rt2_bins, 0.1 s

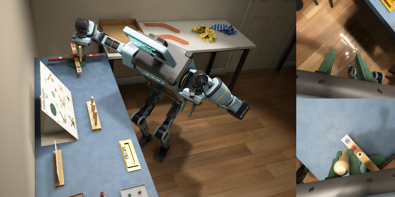R 388 -494 172, 26 13 -96, 43 -90 0, 13. L 385 349 193, 34 0 -94, 0 -100 0, 44. Base. Camera 1388 703 1147, -65 -39 -65, -60 79 12

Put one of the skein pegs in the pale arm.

0 126 125 128 128 128 128 255 128 128 128 128 128 128 153 128 128 128
